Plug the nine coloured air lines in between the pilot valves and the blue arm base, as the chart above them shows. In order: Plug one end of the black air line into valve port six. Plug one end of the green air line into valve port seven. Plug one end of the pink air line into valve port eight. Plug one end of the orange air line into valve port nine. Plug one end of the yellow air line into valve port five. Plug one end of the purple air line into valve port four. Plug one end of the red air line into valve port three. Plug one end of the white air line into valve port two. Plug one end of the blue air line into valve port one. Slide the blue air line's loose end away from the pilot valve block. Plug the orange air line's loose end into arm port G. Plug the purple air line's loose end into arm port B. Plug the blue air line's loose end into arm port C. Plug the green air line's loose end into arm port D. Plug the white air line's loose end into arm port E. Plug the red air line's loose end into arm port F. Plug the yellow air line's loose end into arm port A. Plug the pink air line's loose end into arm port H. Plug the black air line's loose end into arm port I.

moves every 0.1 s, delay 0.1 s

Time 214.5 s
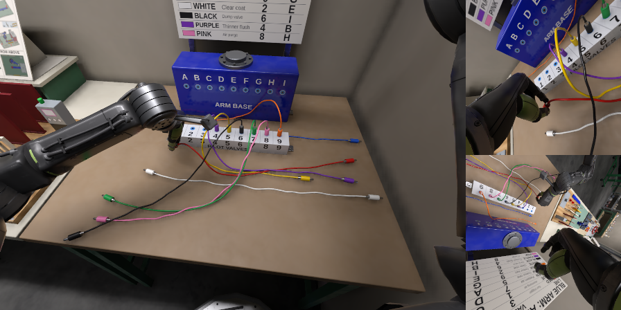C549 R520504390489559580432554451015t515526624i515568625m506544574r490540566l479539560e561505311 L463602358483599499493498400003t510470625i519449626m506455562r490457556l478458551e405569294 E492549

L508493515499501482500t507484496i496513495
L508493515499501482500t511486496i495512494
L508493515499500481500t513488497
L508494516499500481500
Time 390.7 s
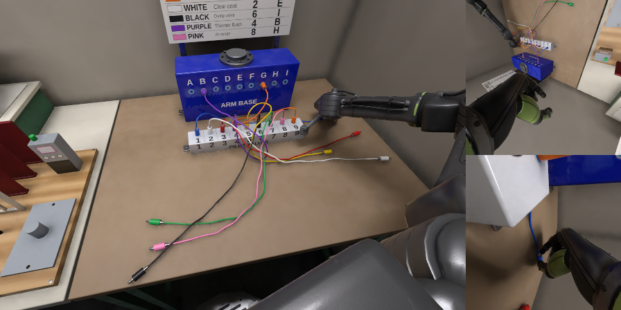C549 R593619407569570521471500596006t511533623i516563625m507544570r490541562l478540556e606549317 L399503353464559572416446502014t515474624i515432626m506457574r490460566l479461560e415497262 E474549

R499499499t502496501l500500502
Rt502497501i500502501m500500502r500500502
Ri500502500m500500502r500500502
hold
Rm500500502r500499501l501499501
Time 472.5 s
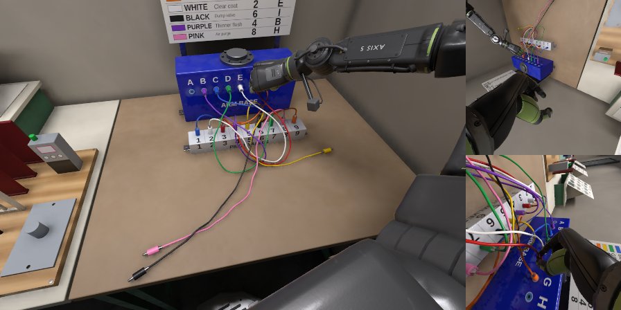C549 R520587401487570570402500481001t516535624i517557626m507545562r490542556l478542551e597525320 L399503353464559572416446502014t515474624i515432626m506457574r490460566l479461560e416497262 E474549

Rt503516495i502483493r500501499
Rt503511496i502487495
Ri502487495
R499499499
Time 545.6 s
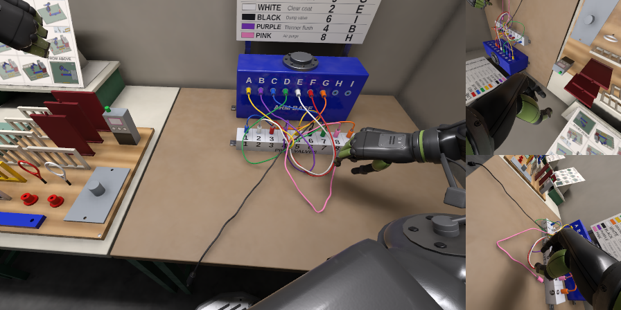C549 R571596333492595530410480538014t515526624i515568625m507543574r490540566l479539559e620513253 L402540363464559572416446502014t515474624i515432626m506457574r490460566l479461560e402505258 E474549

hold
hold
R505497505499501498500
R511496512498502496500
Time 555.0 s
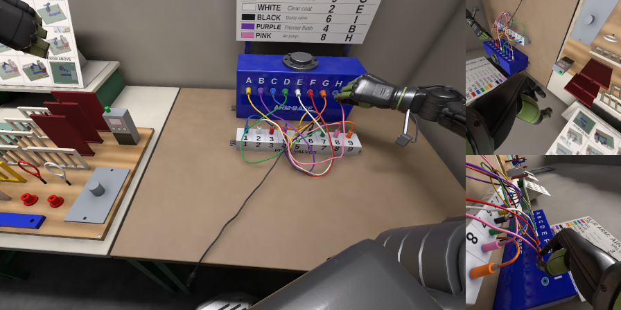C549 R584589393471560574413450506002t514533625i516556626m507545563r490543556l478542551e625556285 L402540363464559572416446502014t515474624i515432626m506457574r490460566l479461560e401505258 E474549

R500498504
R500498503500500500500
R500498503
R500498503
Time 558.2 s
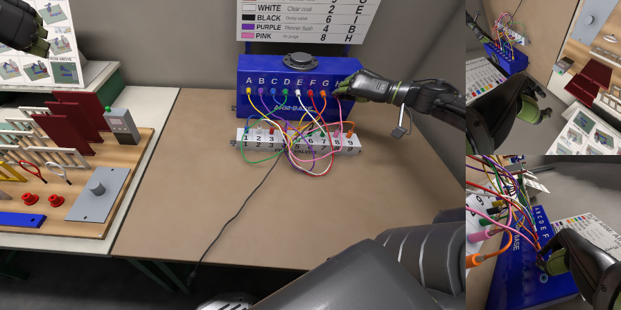C549 R585589400470561574414450506001t516534624i517556626m507545563r490543556l478542551e622554293 L402540363464559572416446502014t515474624i515432626m506457574r490460566l479461560e402505258 E474549

hold
R501500505
hold
R500499504
R499500500
R499499497
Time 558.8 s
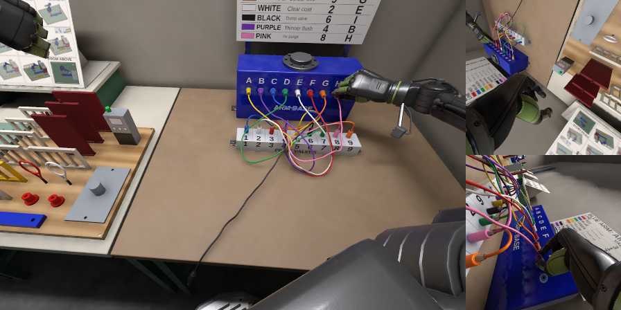C549 R585589400471561574414450507001t516534624i517556626m507545563r490543556l478542551e622554294 L402540363464559572416446502014t515474624i515432626m506457574r490460566l479461560e402505259 E474549

R499499497
hold
Rt503527489i505474488
Rt502525490i504476489
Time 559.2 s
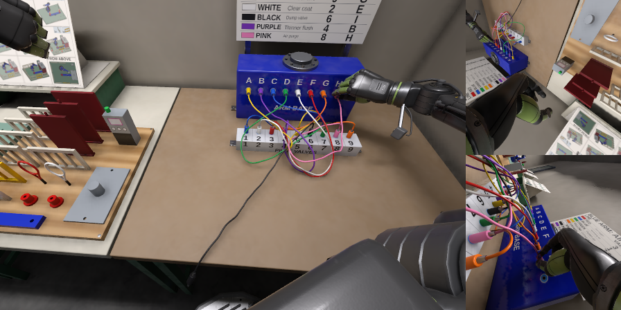C549 R584589399471561574414450507001t515534624i516556626m507545563r490543556l478542551e623554291 L402540363464559572416447502014t515474624i515432626m506457574r490460566l479461560e401505258 E474549

Rt502517495i503484494m500501499
Rt502515496i502486495
hold
R499499501
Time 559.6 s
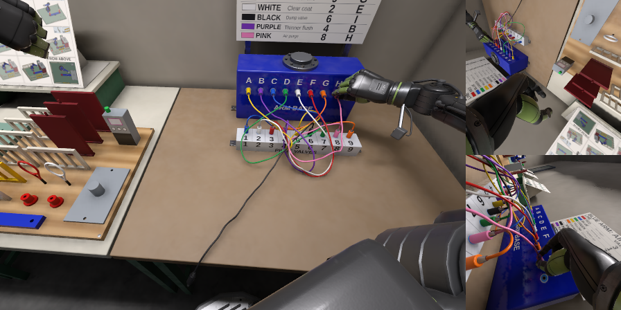C549 R584589399471561574414450507003t514533625i516556626m507546562r490543556l478542551e623554291 L402540363464559572416446502014t515474624i515432626m506457574r490460566l479461560e401505258 E474549

Rt501508498i501492498
Rt500500499i501500500
R500499501t500498500i500502500
Rt500496500i500504500
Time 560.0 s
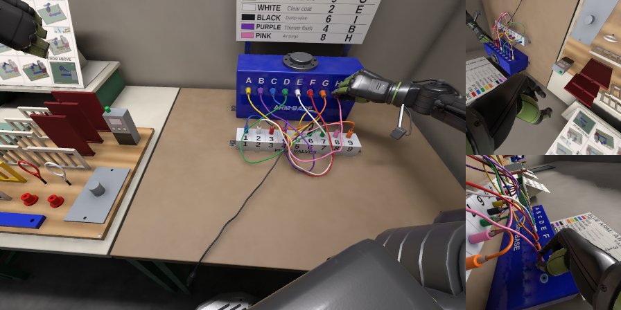C549 R584589399471561574414450507004t515532625i516557627m507546562r490543556l478542551e623554292 L401540363464559572416447502014t515474624i515432626m506457574r490460566l479461560e401505258 E474549

Rt500491500i499511499m500499503r500499502l500499501
Ri499511499r500498506l501497503
Rt500497499i499507499m500499505r500499504l500499504
Ri500501500m499499508r500499503l501499503
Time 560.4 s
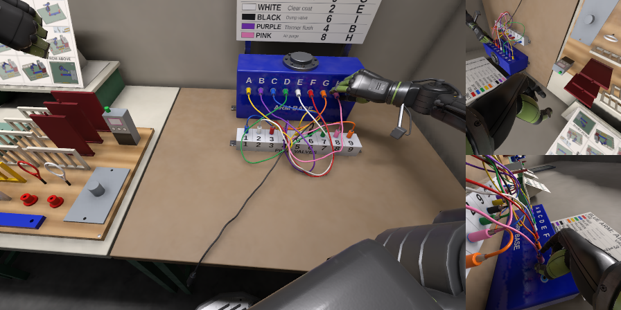C549 R584589399471561574414450507017t514524625i515568626m507545565r490541559l478540553e622554292 L402540363464559572416447502014t515474624i515432626m506457574r490460566l479461560e401505257 E474549

R500496496i500499500m499499508r500499505l501499506
R501493493
R503488487r500500504
R505482480m500500502
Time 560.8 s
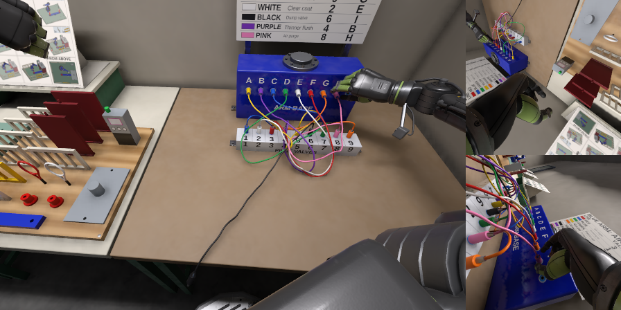C549 R585588397471561574414450507015t515526624i515568626m506543573r490540565l479539559e623554290 L402540363464559572416447502014t515474624i515432626m506457574r490460566l479461560e401505257 E474549

R505478473500497499500t501501501r500500501e507507476
R502478470501493498500
R498480469502489498500
R494484467502485497500
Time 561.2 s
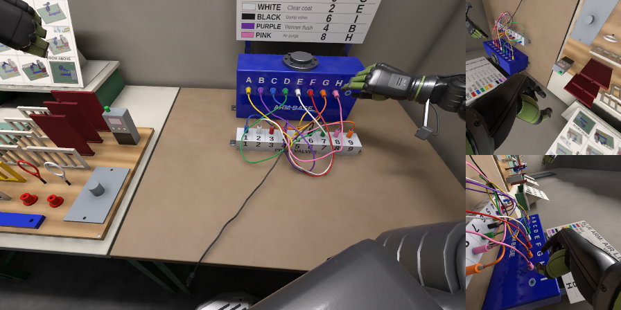C549 R586579387468560573412452501014t515526625i515568625m506543574r490540566l479539559e626556281 L401540363464559572416446502014t515474624i515432626m506457574r490460566l479461560e401505258 E474549

R491485466503482495500
R491484466503481495500
R491484466503481495500
R490484466502481496500
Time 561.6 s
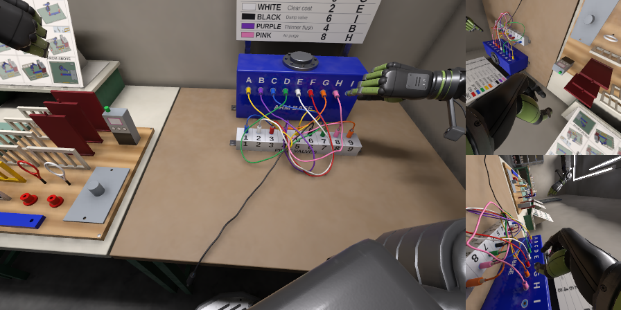C549 R583573372454560566412459476014t515526625i515568625m506543574r490540566l479539559e627556276 L402540363464559572416447502014t515474624i515432626m506457574r490460566l479461560e401505258 E474549

R489486468502482496500
R486490472503482495500e499503504
R483495476503481495500e498502508
R479499481503481496500
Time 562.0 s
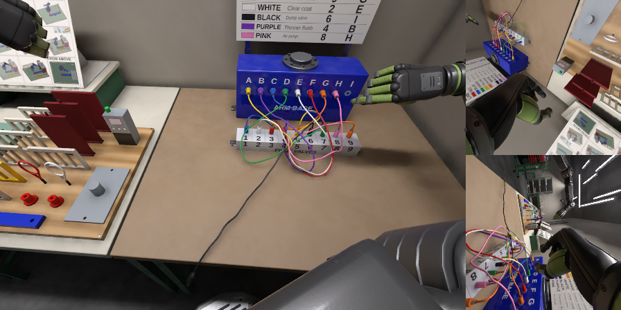C549 R577569359443561555419467452014t515526625i515568625m506543574r490540566l479539559e627557275 L402541363464559572416446502014t515474624i515432626m506457574r490460566l479461560e401505258 E474549

R477503483502481495500
R476504484502481495500
R476503484503482495500
R476504484503482496500
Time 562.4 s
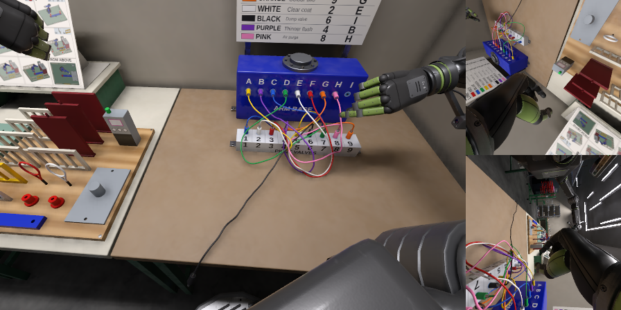C549 R568571352434564540433474430014t515527625i515568625m506543574r490540566l479539559e626556280 L402541363464560572416447502014t515474624i515432626m506457574r490460566l479461560e401505258 E474549

R476504484503482496500
R476504485503482495500
R476503485503482495500
R476503484503482495500
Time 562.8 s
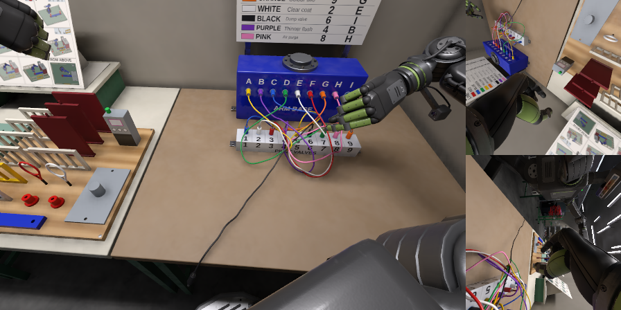C549 R557574345430567525452482414014t515526625i515568625m506543574r490540566l479539559e624553286 L402541363464559572416446502014t515474624i515432626m506457574r490460566l479461560e401505258 E474549

R476504484503482495500
R476504484503482495500
R475504485503482495500
R475504485503482495500
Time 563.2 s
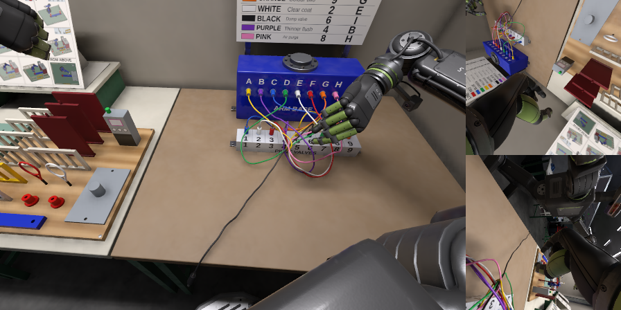C549 R547576338431571509476489404014t515526625i515568625m506543574r490540566l479539559e621550295 L402541363464559572416446502014t515474624i515432626m506457574r490460566l479461560e401505257 E474549

R475504484503482495500
R475503484503482495500
R474505483503482496500
R472508482503482496500
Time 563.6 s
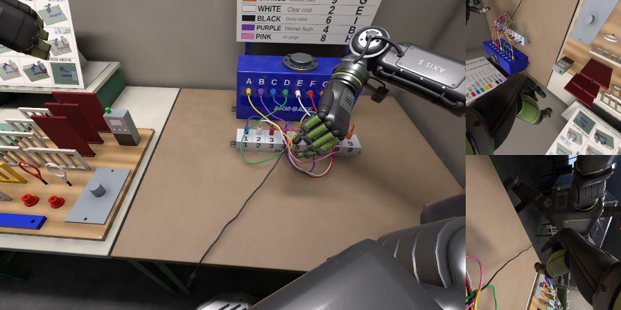C549 R537579331436576495502495400014t515526625i515568625m506543574r490540566l479539559e616548305 L402541363464559572416446502014t515474624i515432626m506457574r490460566l479461560e401505257 E474549

R469514480503482495500
R465519477503483495500
R462524474503483496500e467496532
R460525473503483496500e462495533
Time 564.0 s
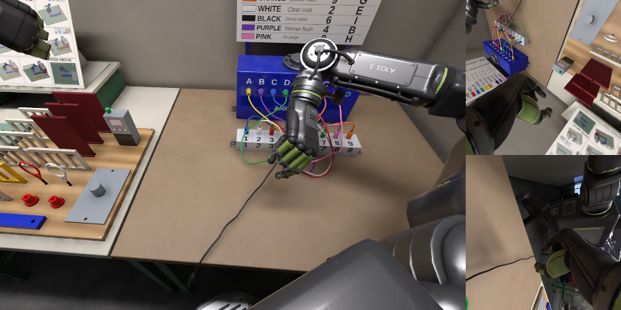C549 R523586322444581482528498404014t515526625i515568625m506543574r490540566l479539559e606546317 L402541363464559572416446502014t515474624i515432626m506457574r490460566l479461560e401505257 E474549

R461525474503483496500e456496533
R462524475503484496500
R469521479503487497500
R478514485502491498500
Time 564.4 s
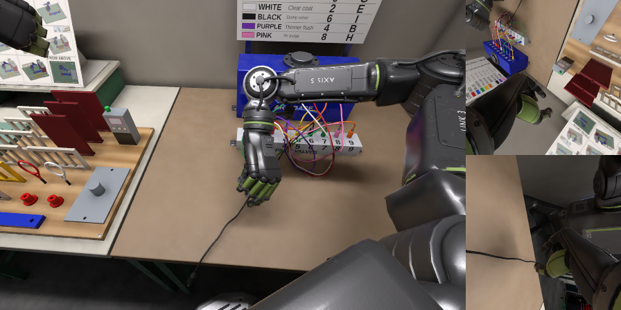C549 R507597311455585473550499414014t515526625i515568625m506543574r490540566l479539559e587543331 L402540363464559572416447502014t515474624i515432626m506457574r490460566l479461560e402505257 E474549

R488507491501495499500
hold
hold
R501499499500500500500
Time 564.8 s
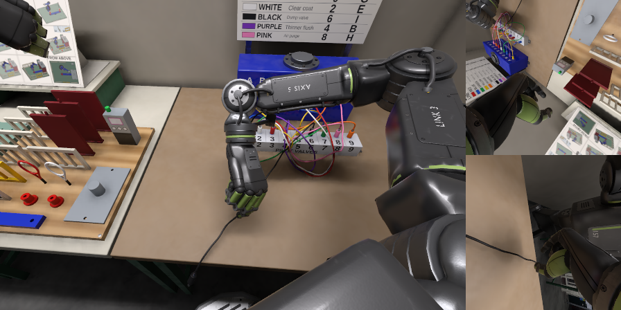C549 R503600308459587472556499417014t515526625i515568625m506543574r490540566l479539559e578544336 L402540363464559572416447502014t515474624i515432626m506457574r490460566l479461560e402504257 E474549

R500499499
hold
hold
hold
hold
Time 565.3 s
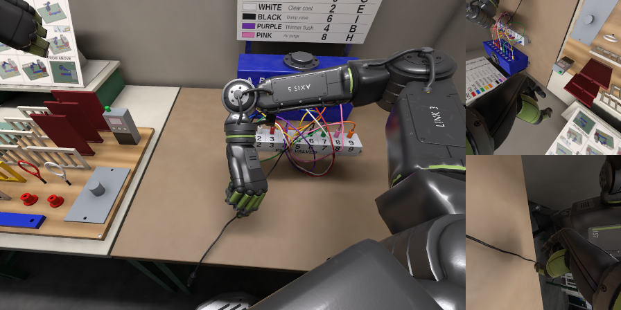C549 R503600308459587471556499417014t515526625i515568625m506543574r490540566l479539559e578544336 L402540363464559572416447502014t515474624i515432626m506457574r490460566l479461560e402505257 E474549

R500500500
hold
R500499499
hold
R501500499
R504505503
R507511507501499499500
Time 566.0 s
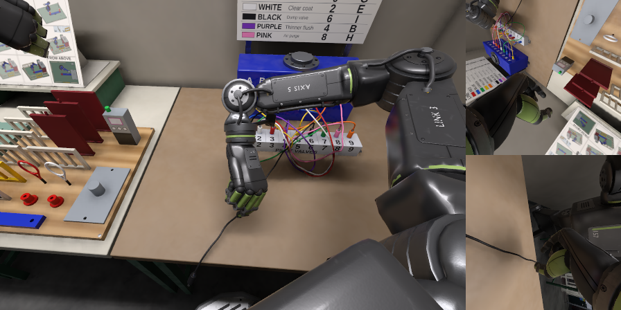C549 R503600308459587471556499417014t515526625i515568625m506543574r490540566l479539559e578544336 L402540363464559572416447502014t515474624i515432626m506457574r490460566l479461560e402504257 E474549

R511517511501498499500
R513522513501498499500
R513523513502498499500
R511522510
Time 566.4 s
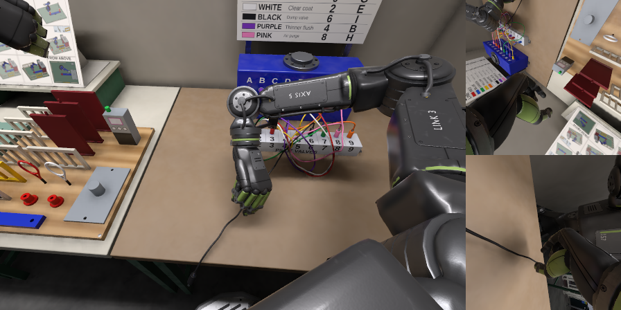C549 R507607313460587472558500418014t515526625i515568625m506543574r490540566l479539559e580547335 L402540363464559572416447502014t515474624i515432626m506457574r490460566l479461560e402505257 E474549

R505519505501499499500
R500516499
R498511497
R498508497
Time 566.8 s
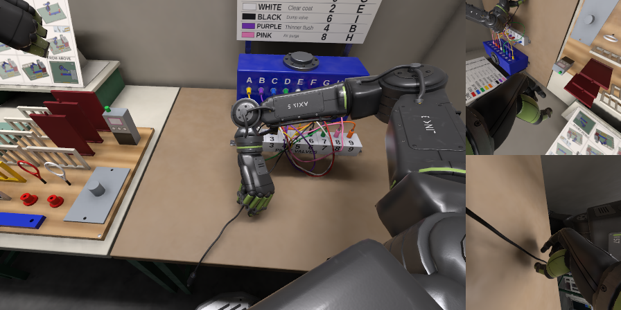C549 R510616316462588472559500419014t515526625i515568625m506543574r490540566l479539559e579551335 L402540363464559572416447502014t515474624i515432626m506457574r490460566l479461560e402504257 E474549

R499505498
R499503499
R500501499
Rt500499500
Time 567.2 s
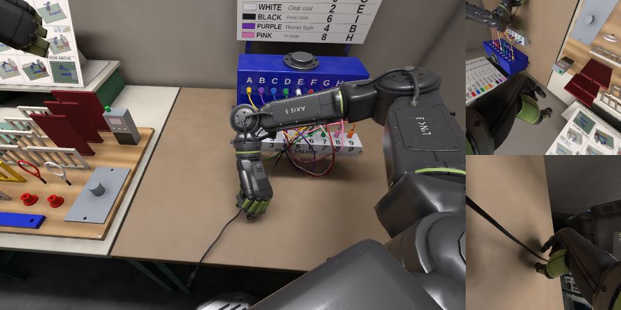C549 R509619316462588472559500419014t515527625i515568625m506543574r490540566l479539559e579552336 L402540363464559572416447502014t515474624i515432626m506457574r490460566l479461560e402504257 E474549

Ri500499500
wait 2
Rt501499500
R500499499t501505500i500494500
Ri500495500
Rt500505500i500494500
Rt500505500i500494500
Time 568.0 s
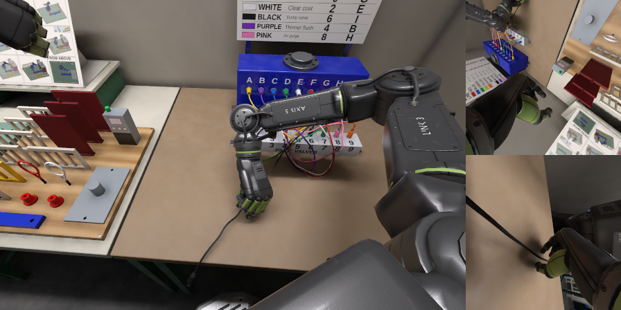C549 R509619316462588472559500419009t515529625i515564626m506543574r490540566l479539559e579552336 L402540363464559572416447502014t515474624i515432626m506457574r490460566l479461560e402505257 E474549

R500499498t500505500i500494500
Rt500505500i501493500
Rt500505500i501493500
Rt500505500i501493500
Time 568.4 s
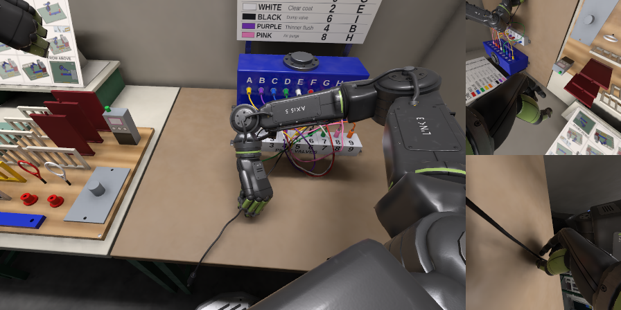C549 R509619315462588472559500419001t515535625i516558626m506543574r490540566l479539559e579552336 L402540363464559572416447502014t515474624i515432626m506457574r490460566l479461560e402504257 E474549

Rt500505500i501492499
Rt500505500i501492498
Rt500506499
Rt501507500
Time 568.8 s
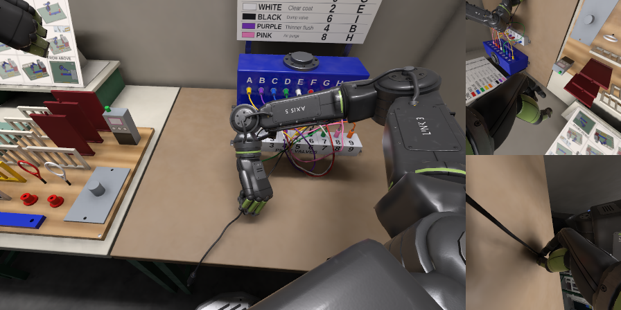C549 R509619315462588472559500419000t515539625i517552626m506543574r490540566l479539559e579552336 L402540363464559572416447502014t515474624i515432626m506457574r490460566l479461560e402505257 E474549

Rt501507499
Rt501505498i501497499
Rt501511496i502489496m500500498r500500499l500501499
Rt501513496i502487496m500500497r500500497l501500497
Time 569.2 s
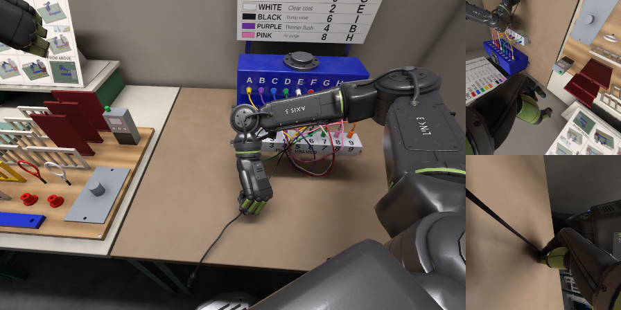C549 R509619315462588472559500419000t514542626i517552626m506543574r490540566l479539559e579552336 L402540363464559572416447502014t515474624i515432626m506457574r490460566l479461560e402504257 E474549

Rm500500497
Rm500500497r500500497l501500497
R500498499m500500497r500500497l500500497
R501494499t502515495i502487495m500500497
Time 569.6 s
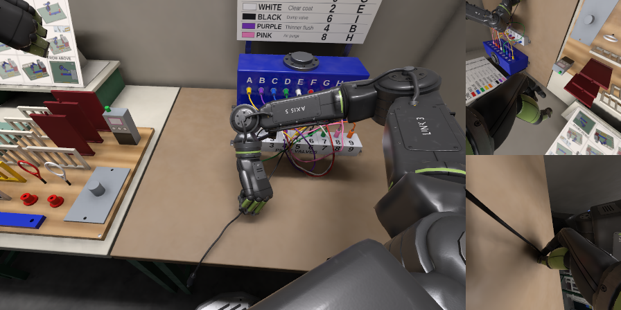C549 R509619315462588472559500419000t514542626i517551625m506543571r490540563l479539556e579552336 L402540363464559572416447502014t515474624i515432626m506457574r490460566l479461560e402504257 E474549

R502488500m500500497r500500497l500500498
R504481501t502516495i502486494m500500497r500501497l500501498
R505476501i503485494m500500497e506487498 Le500501503
R506474501t503517494m500500497r500501498l500501498
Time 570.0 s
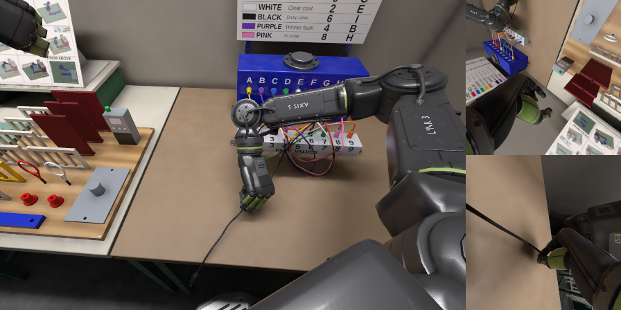C549 R510614316462588472559500419000t514541626i517550625m506543567r490540559l479539553e581550335 L402540363464559572416447502014t515474624i515432626m506457574r490460566l479461560e402504257 E474549

R507474501t503519494i503485494m500500497r500501498
R512479501m500501498l500501499
R517486502t503520494i503484494r499501499
R523493502m500501499r499501499l500501499
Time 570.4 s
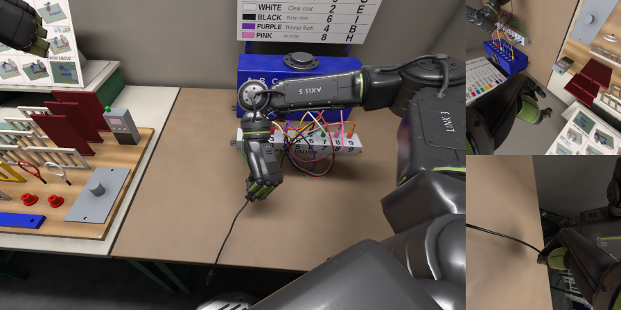C549 R514604317462588472559500419000t514541626i517550625m506544564r490541557l479540551e585545333 L402540363464559572416447502014t515474624i515432626m506457574r490460566l479461560e402505257 E474549

R528498502t503520493i503484493
R530500503t503521493i503483493r500501499
R530500503
R529500502500500499500i503482492r500501500
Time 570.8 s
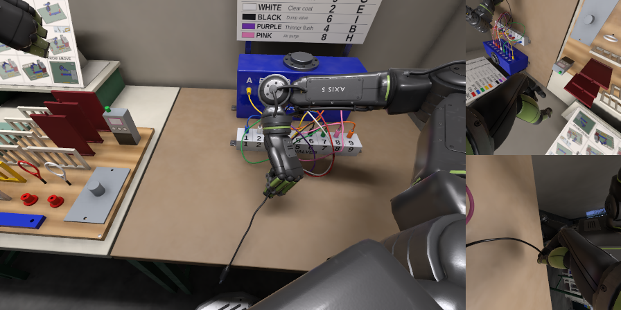C549 R525603318461588472559500419000t513542626i517550625m506545563r490542556l478541551e594546327 L402540363464559572416447502014t515474624i515432626m506457574r490460566l479461560e402505257 E474549

R529501502t504521493i503481492
R529503502
R528506501t503522492
R527509501t504523492i504480491
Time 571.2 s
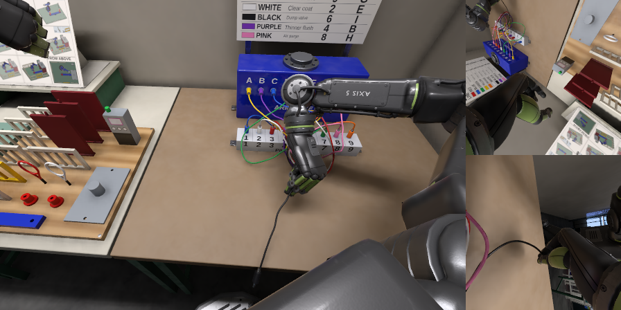C549 R538604320462588472559500419000t513542626i517550625m506545563r490543556l478541551e603547320 L402540363464559572416447502014t515474624i515432626m506457574r490460566l479461560e402505257 E474549

R527512501
R526513501
R526513500t504524491i504479490
R526512500
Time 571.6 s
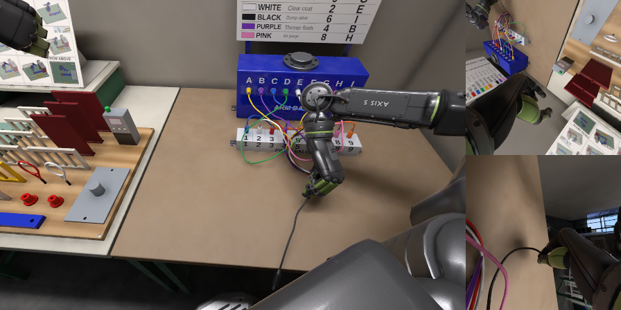C549 R549609321462588472559500419000t513542626i517550625m506545563r490543556l478541551e610549313 L402540363464559572416447502014t515474624i515432626m506457574r490460566l479461560e402505257 E474549

R526512500
R525512501t505525491i504478490
R522511500
R516507500t505525490i504477489
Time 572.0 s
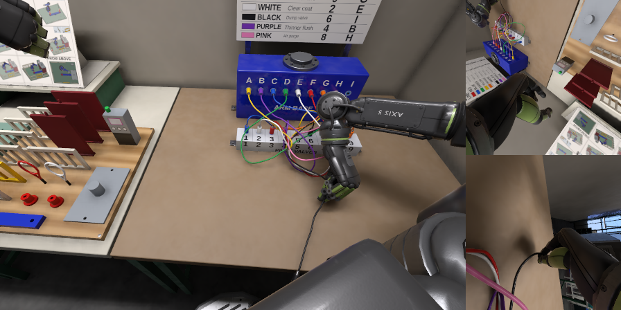C549 R561615321462588472559500419000t512542625i517550625m506545563r490543556l478541551e614550307 L402540363464559572416447502014t515474624i515432626m506457574r490460566l479461560e402505258 E474549

R509504500
R504501499
Rt505526490
hold
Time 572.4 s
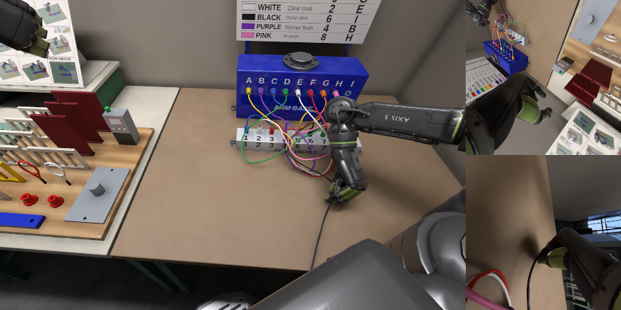C549 R566618322462588472559500419000t512542625i517550625m506545563r490543556l478541551e616551305 L402540363464559572416447502014t515474624i515432626m506457574r490460566l479461560e401505258 E474549

R499499499
hold
hold
R499494499500503501500
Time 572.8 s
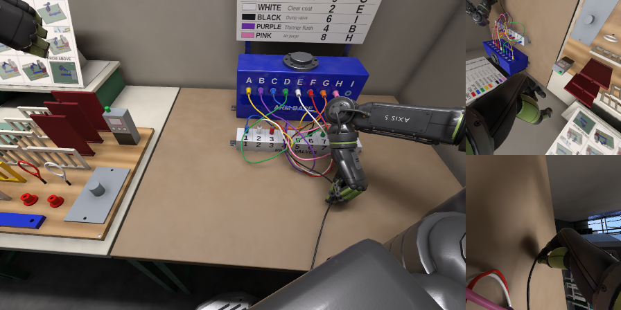C549 R566618322462588473559500419000t512542626i517550625m506545563r490543556l478541551e616551305 L402540363464559572416447502014t515474624i515432626m506457574r490460566l479461560e401505258 E474549

R498488500500506502500
R497480501499510503500
R497474502499513503500
R496471503499515504500
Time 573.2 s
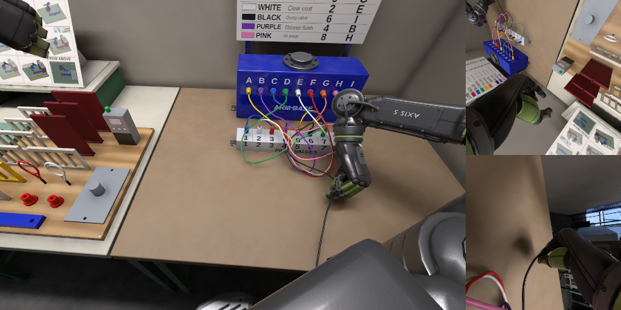C549 R565612323456587476550501413000t512542626i517550625m506545563r490543556l478541551e617550303 L402540363464559572416446502014t515474624i515432626m506457574r490460566l479461560e401505257 E474549

R495470503499516505500
R495470503499516505500
R496470502498516505500
R495469502498516505500
